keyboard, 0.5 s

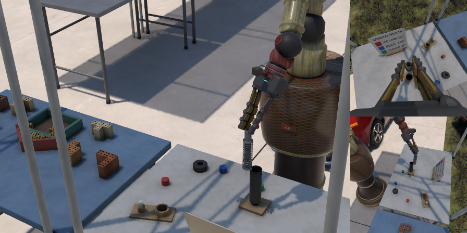R 184 926 1452, -46 82 -35, -61 0 79, 20. Camera 2070, -3 52 86, 100 5 0

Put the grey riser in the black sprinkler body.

> d12 f3 w9 k1 x10
